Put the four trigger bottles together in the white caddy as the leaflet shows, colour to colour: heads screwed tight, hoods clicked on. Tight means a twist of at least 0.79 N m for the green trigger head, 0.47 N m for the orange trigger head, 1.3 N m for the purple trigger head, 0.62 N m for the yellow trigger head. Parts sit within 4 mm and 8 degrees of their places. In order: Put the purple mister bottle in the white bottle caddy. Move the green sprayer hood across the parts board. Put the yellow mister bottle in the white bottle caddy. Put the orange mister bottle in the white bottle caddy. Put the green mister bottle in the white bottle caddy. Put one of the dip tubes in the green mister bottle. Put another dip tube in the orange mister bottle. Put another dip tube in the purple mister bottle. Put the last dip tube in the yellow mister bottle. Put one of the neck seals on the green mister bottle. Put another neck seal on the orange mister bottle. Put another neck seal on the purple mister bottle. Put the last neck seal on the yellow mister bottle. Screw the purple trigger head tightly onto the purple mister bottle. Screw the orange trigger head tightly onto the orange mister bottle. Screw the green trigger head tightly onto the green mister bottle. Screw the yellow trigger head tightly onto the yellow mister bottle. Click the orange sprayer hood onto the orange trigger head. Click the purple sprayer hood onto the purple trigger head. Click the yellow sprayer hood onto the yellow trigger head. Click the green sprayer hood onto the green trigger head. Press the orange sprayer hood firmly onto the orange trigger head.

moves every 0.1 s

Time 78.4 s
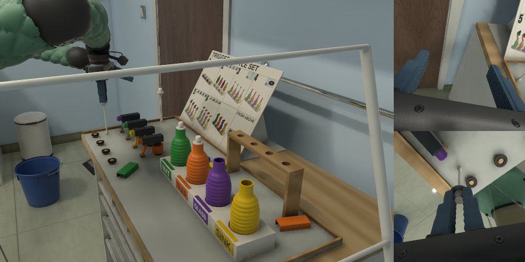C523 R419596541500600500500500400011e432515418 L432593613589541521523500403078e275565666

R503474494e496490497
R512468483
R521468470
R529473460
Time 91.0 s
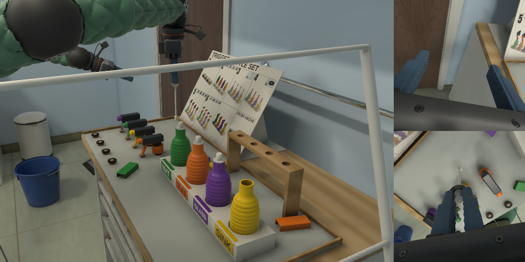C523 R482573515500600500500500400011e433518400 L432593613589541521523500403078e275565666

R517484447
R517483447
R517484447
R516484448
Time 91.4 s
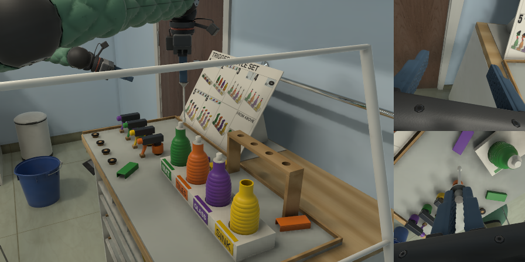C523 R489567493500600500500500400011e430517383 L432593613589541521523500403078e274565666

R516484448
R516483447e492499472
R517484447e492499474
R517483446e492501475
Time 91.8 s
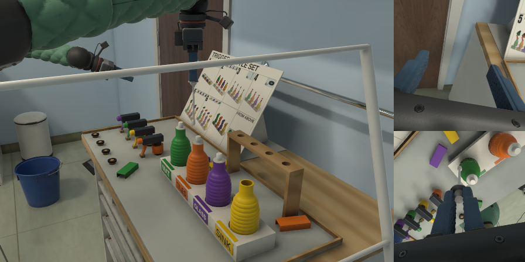C523 R496560472500600500500500400011e425516368 L432593613589541521523500403078e274565666

R516485446e493503477
R516484447e492503478
R516484447e493502481
R517483447
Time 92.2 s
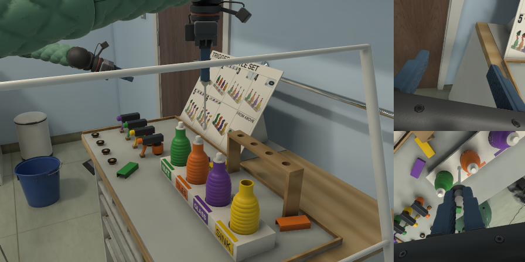C523 R503554449500600500500500400011e420517356 L432593613589541521523500403078e274565666

R517483446
R516484447
R516485448
R516485448
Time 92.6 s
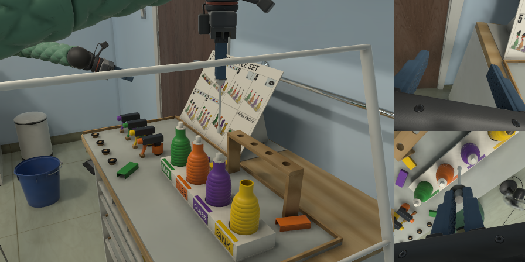C523 R510548427500600500500500400011e416517347 L432593613589541521523500403078e274565666

R516485448e495500492
R517488446e496500493
R516494448e499504494
R514510453e500511492
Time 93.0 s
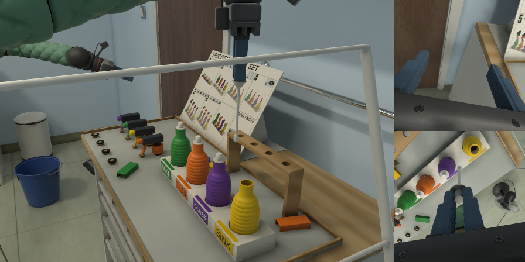C523 R517545406500600500500500400011e412518341 L432593613589541521523500403078e274565666

R512525459e501516491
R507531477
R502527491
R499516499
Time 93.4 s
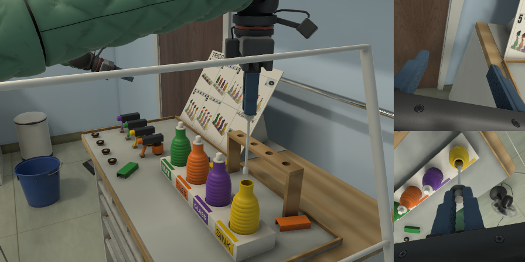C523 R520557397500600500500500400011e411524336 L432593613589541521523500403078e274565666

hold
R498499499
hold
hold
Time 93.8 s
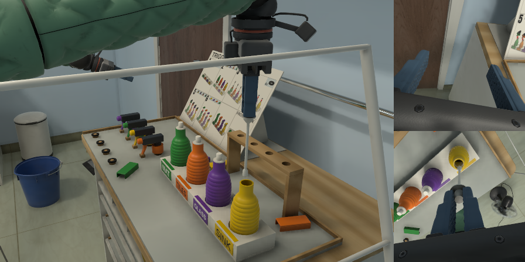C523 R520558397500600500500500400011e411524335 L432593613589541521523500403078e274565666

hold
hold
R499499499
hold
R499499499
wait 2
R500510499
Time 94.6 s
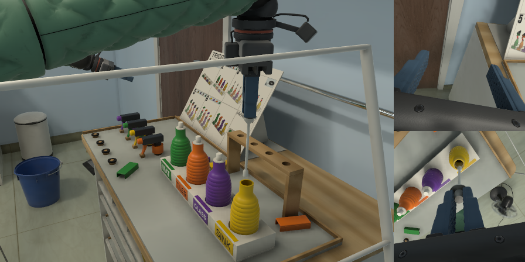C523 R520558397500600500500500400011e411524336 L432593613589541521523500403078e274565666

R501522499500500501500
R501534498
R500541498
R499546498e505519498
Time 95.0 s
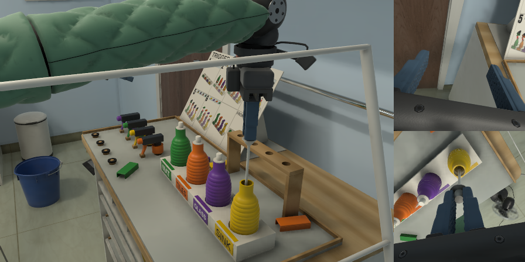C523 R521571397499600500500500400011e412530334 L432593613589541521523500403078e274565666

R499543499
R498538499
R499530499
R499519499
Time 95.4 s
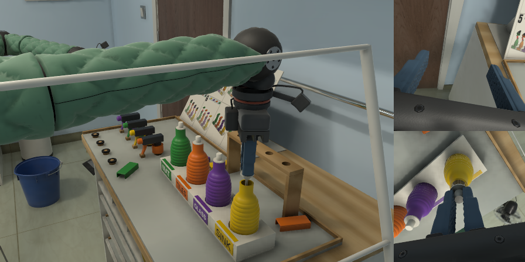C523 R521588397499600500500500400011e412536332 L432593613589541521523500403078e274565666

R499511499
R499505499
hold
hold
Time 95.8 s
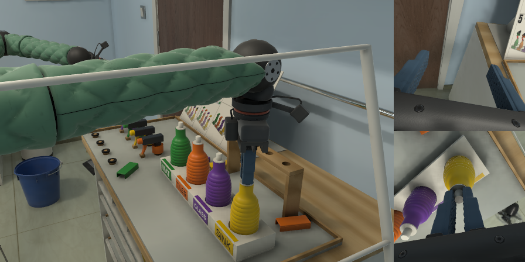C523 R521591398499600500500500400011e412538332 L432593613589541521523500403078e274565666

hold
R499499498500500500531
hold
hold
R499498499
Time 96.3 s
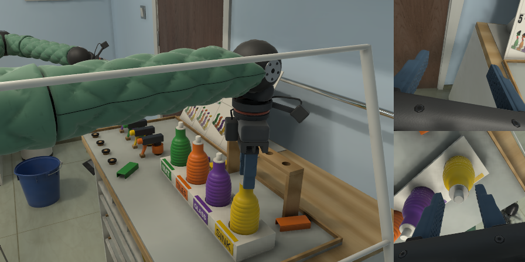C523 R521591397499600500500500400042e412538332 L432593613589541521523500403078e274565666

hold
hold
R499493499500497500500
R498481499500492500500
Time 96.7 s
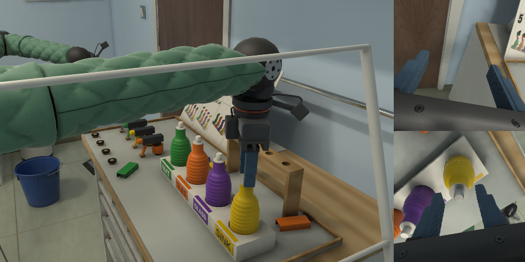C523 R521589397499600500503500400042e412538332 L432593613589541521523500403078e274565666

R494473504500482500500
R488473510500468499500e501491505
R479480519500459499500
R470491527500458500500
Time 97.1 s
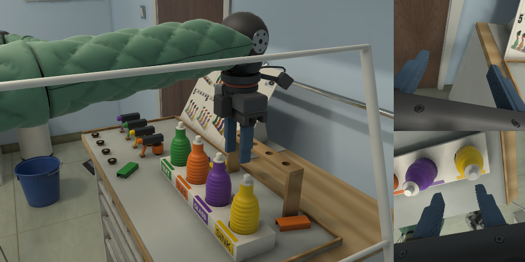C523 R515580404500600499548499412042e411534331 L432593614589541521523500403078e274565666

R464501534500460501500
R461508537501462501500
R462512536501464501500e503505502
R462513536501463500500
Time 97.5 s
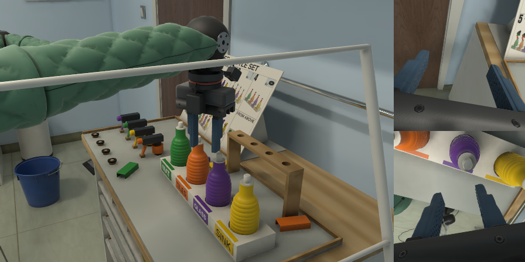C523 R499584419500600499587500451042e410535330 L432593613589541521523500403078e274565666

R461513536500462500500
R461514537500462501500
R462513537501462501500
R461513537501461501500e510506512
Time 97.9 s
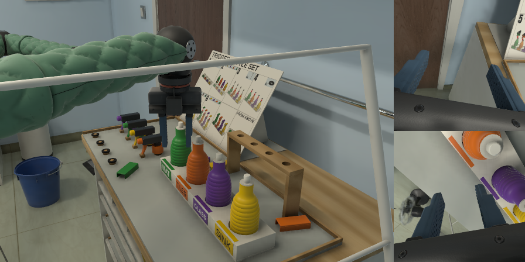C523 R484590436500600500600500505042e412538331 L432593613589541521523500403078e274565666

R461513536501461500500e510505513
R462512536501462500500e512505516
R461513536500461501500
R462512536500462501500
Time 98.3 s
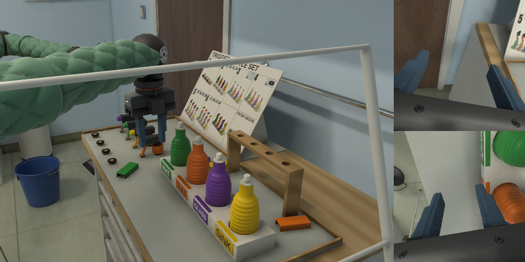C523 R468596452500600499581500558042e416539335 L432593613589541521523500403078e274565666

R462513536500462500500
R462512536501462500500e515508522
R462513536501463501500e516507525
R462513536500464501500e517507528
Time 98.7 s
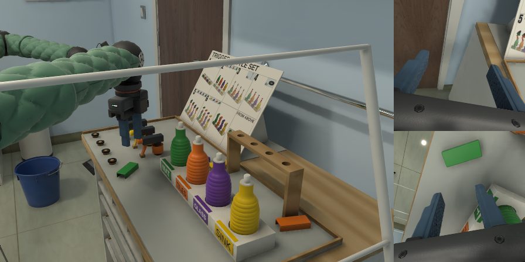C523 R453602468500600500539500592042e421542344 L432593613589541521523500403078e274565666

R462514535500465500500e517509529
R462516535500467500500e517510530
R466519532501465501500e516513530
R470524528500460501500e515516528
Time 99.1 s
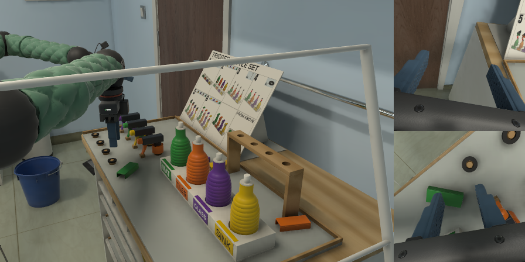C523 R438610482500600500487500599042e428545355 L432593614589541521523500403078e275565666

R479525518500463500500
R489525509500474500500
R496518502501485500500
R499508499
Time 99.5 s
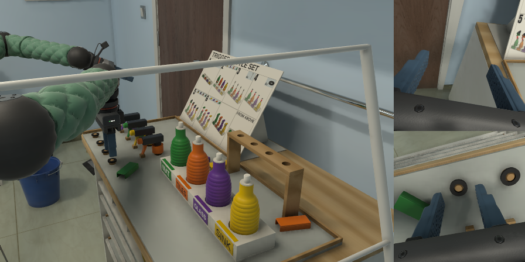C523 R434619486500600500455500589042e431552361 L432593613589541521523500403078e275565666

hold
hold
hold
hold
hold
